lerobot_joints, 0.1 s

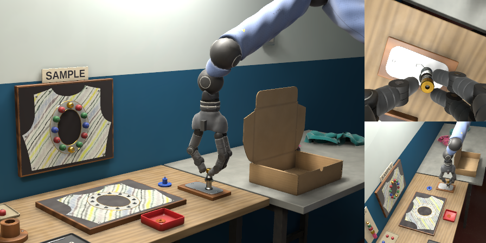R joints 127 10 -127 103 -54 29 -1, 731 38 83, 0 -1 -100, -100 -3 0, 17, tips 0 -21 176, 15 19 178, -15 19 178. Torso joints 495. Camera 10 1419 526, 50 -84 -19, -86 -51 2
{"j1.pos": 126.6, "j2.pos": 10.1, "j3.pos": -126.5, "j4.pos": 103.3, "j5.pos": -54.2, "j6.pos": 28.6, "j7.pos": -1.4, "grip.pos": 11, "thumb_x.pos": 0.0, "thumb_y.pos": -20.7, "thumb_z.pos": 176.0, "index_x.pos": 15.2, "index_y.pos": 19.0, "index_z.pos": 177.9, "middle_x.pos": -15.2, "middle_y.pos": 18.7, "middle_z.pos": 178.0, "t1.pos": 494.8}

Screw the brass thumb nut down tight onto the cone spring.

{"j1.pos": 128.8, "j2.pos": 8.6, "j3.pos": -129.7, "j4.pos": 103.9, "j5.pos": -50.0, "j6.pos": 29.7, "j7.pos": -25.2, "grip.pos": 11, "thumb_x.pos": 0.0, "thumb_y.pos": -20.2, "thumb_z.pos": 175.8, "index_x.pos": 15.2, "index_y.pos": 19.5, "index_z.pos": 177.9, "middle_x.pos": -15.2, "middle_y.pos": 18.4, "middle_z.pos": 177.9, "t1.pos": 495.2}
